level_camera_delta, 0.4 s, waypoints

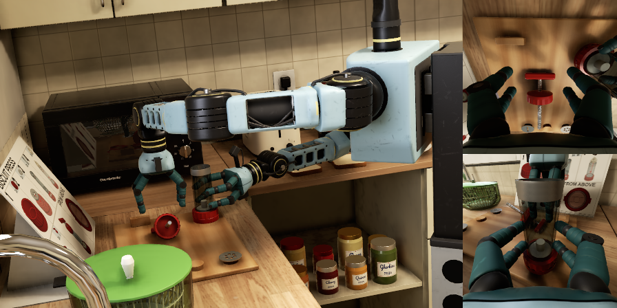R -115 514 1524, -81 13 -57, -58 0 82, 42, tips 19 -29 130, 19 30 131, -19 30 131, -19 -29 131. L -221 506 1475, 0 100 -1, 97 0 24, 81, tips 19 49 131, 19 -49 131, -19 -49 131, -19 48 131. Base. Camera 589, -3 26 96, 100 10 0

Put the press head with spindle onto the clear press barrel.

R500500500500500500485t500518495i500473490m500471490r500527491 L499526500500500500499t500500500i500501500m500500500r500500500 B500500500
